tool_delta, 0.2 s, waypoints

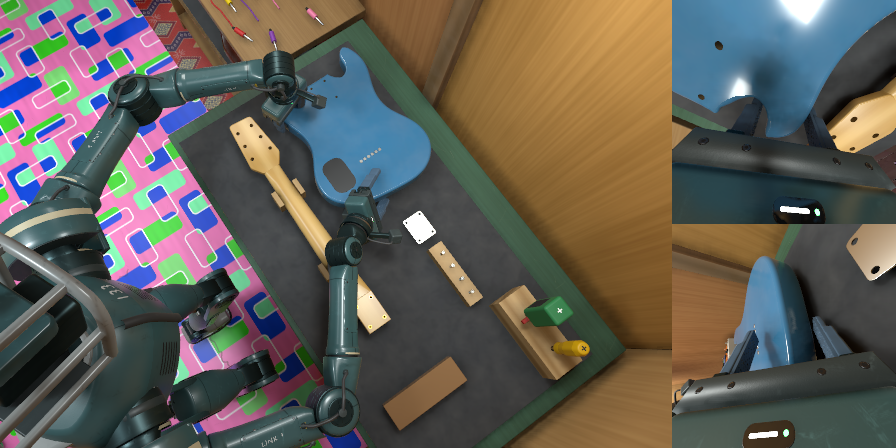R 99 1063 343, 40 45 80, 29 77 -57, 77. L -115 1077 527, -1 100 0, -55 0 -83, 56. Base. Camera 1128, 0 97 24, 100 0 0

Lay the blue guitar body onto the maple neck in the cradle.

R500499505500500500499 L500500506500500500500 B500500500
